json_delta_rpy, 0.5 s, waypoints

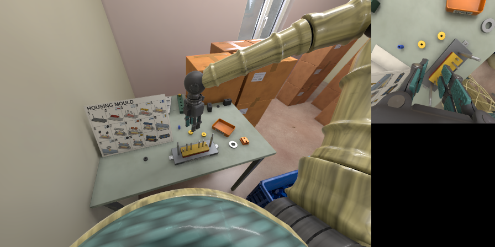R 548 -154 160, -1 0 -100, -91 -42 1, 35. Base. Head -13 46. Camera 128 -19 624, 68 -16 -72, -23 -97 0

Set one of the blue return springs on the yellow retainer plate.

{"arm": {"position": {"x": 132.4, "y": 36.1, "z": -85.8}, "rotation": {"roll": -0.1, "pitch": -0.3, "yaw": 22.2}}, "base": {"forward": -0.1, "left": 0.0, "turn_left": 0.0}}
